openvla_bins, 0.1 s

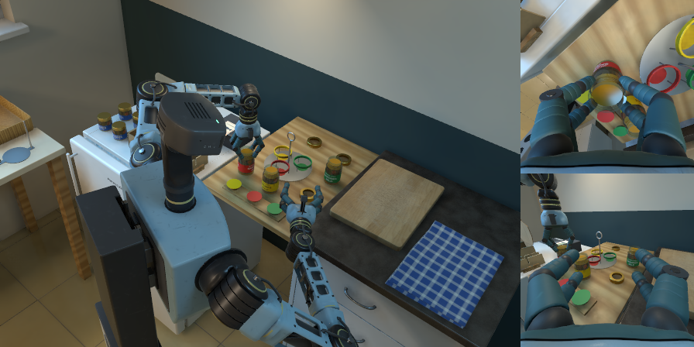R 124 57 1492, 8 -64 77, 100 9 -3, 75, tips 19 -45 131, 19 46 131, -19 46 131, -19 -46 131. L -47 -75 1723, -5 77 64, 97 -13 23, 30, tips 19 23 130, 19 -23 130, -19 -22 130, -19 23 130. Base. Camera 1158, 5 -77 -64

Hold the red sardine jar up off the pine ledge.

128 128 128 128 128 128 170 128 128 128 128 128 128 128 128 128 128 128 128 132 118 114 128 126 126 32 128 126 127 128 131 126 128 131 126 128 125 126 128 128 128
